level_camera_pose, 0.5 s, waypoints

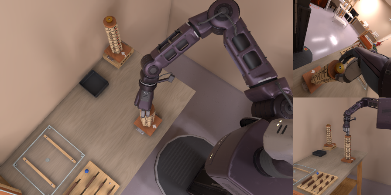R 2 809 226, 0 100 0, -25 0 -97, 39, tips 9 14 104, 21 65 106, 5 65 105, -8 34 50, -18 34 45. Base. Camera 1083, 0 95 32, 100 0 0
R501702307500600500475500403039t500500500i500500500m500500500r500500500l500500500 B500500500

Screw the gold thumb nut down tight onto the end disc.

R501702306500600500475500403029t504505500i499495500m500495500r500499506l501499506
